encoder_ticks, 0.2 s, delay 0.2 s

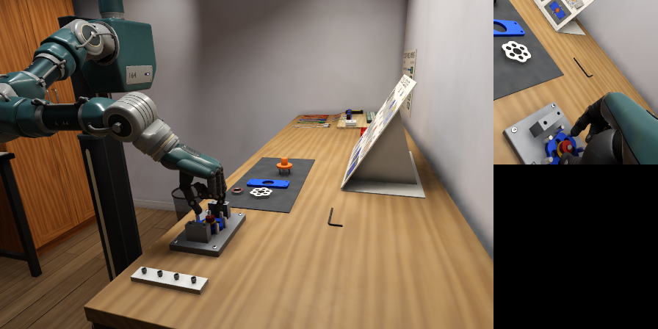R joints 16 62 -17 88 78 -52 -25, 546 -391 58, 6 1 -100, 90 43 6, 13, tips 15 27 124, 16 66 125, 6 43 74, -10 40 66, -21 39 59. Torso joints 710. Base. Camera 832 -896 318, -35 89 -30, 94 35 -6
2234,2755,1851,3045,2940,1457,1762,13,15,27,124,16,66,125,6,43,74,-10,40,66,-21,39,59,710,0,0,2048

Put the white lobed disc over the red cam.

2247,2778,1862,3070,2948,1430,1787,13,15,27,124,15,66,125,6,44,74,-10,40,66,-21,39,59,710,0,0,2048
